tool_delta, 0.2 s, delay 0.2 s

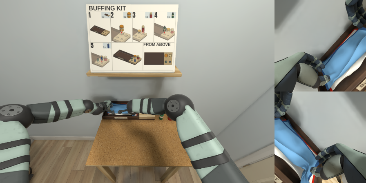R -44 557 489, -5 97 22, 1 -22 98, 20, tips 13 23 105, 18 55 105, 3 56 105, -10 56 102. L -209 554 485, 6 97 22, -1 23 -97, 20, tips 13 -23 105, 18 -55 105, 3 -55 106, -11 -56 102. Base. Head 0 38. Camera 632, 0 62 79, 100 0 0

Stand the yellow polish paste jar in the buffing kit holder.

R500502491500500500501t500499500i500500500m500500500r499500500 L501498491500500500501t500500500i500500500m500500500r500501500 B500500500 E499501
